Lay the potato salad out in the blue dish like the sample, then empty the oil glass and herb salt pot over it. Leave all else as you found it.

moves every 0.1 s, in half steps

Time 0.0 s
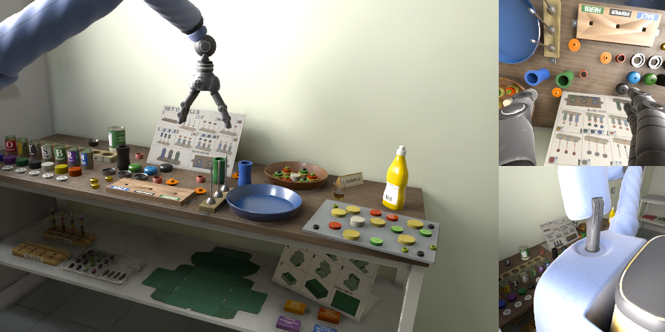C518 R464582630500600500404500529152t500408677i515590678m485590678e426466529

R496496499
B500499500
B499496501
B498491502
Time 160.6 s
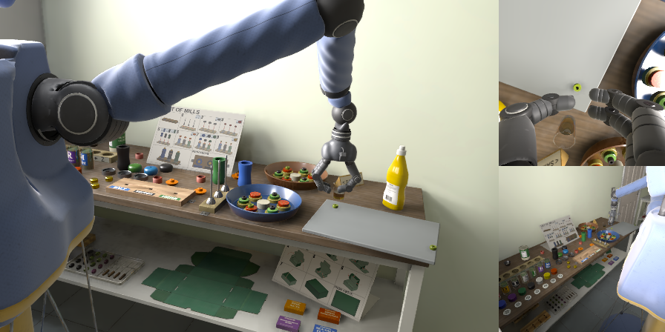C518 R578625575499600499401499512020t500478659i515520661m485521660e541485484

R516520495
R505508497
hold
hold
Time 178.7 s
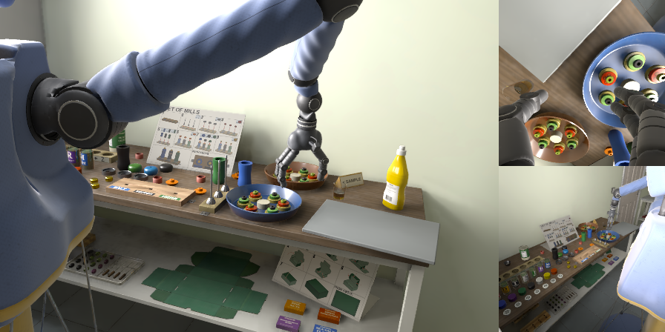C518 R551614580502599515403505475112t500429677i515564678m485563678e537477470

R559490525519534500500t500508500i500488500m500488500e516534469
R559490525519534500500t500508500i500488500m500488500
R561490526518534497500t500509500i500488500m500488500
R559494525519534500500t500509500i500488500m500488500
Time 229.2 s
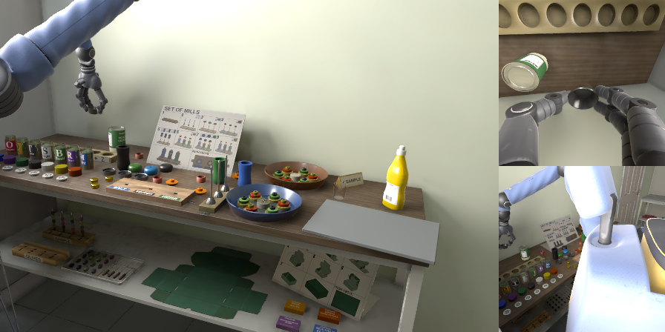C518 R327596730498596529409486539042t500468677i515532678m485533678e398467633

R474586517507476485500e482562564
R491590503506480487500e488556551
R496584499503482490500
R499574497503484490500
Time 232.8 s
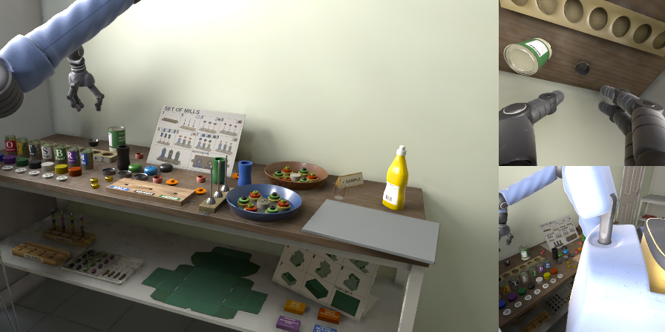C518 R323592726504594534401499514063t500457677i515542678m485541678e397468634

hold
R497496495
R498496493
R497496495
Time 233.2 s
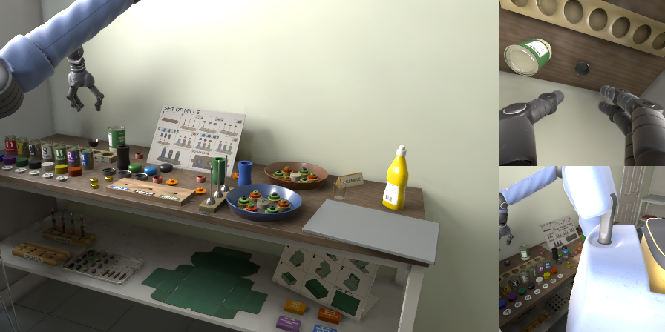C518 R323592726504594534401499514063t500457677i515542678m485541678e397468634

hold
hold
hold
hold
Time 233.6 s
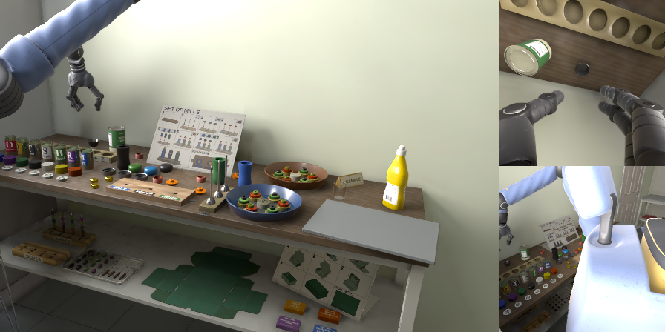C518 R323592726504594534401499514063t500457677i515542678m485541678e397468634

hold
hold
hold
hold
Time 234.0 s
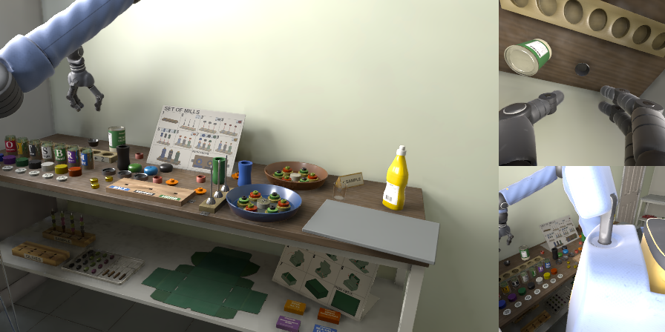C518 R323592726504594534401499514063t500457677i515542678m485541678e397468634

hold
hold
hold
hold
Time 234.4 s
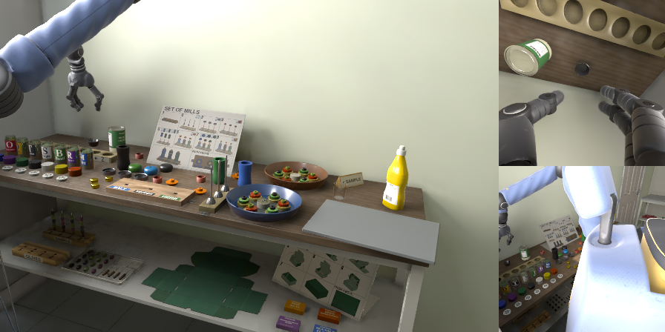C518 R323592726504594534401499514063t500457677i515542678m485541678e397468634

hold
hold
hold
hold
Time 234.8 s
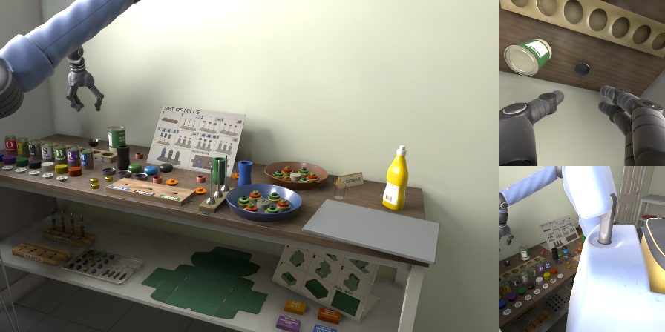C518 R323592726504594534401499514063t500457677i515542678m485541678e397468634

done
